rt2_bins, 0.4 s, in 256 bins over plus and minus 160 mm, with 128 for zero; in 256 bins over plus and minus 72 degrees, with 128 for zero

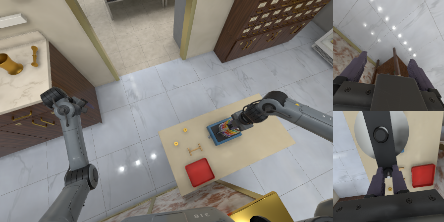R 362 -408 295, 0 0 -100, -96 -26 0, 21. L 508 431 332, 0 0 -100, 81 -58 0, 94. Base. Camera 216 -6 1010, 36 -4 -93, -11 -99 0

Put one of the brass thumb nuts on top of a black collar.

0 128 128 128 128 128 128 169 128 128 128 128 128 128 0 128 128 128
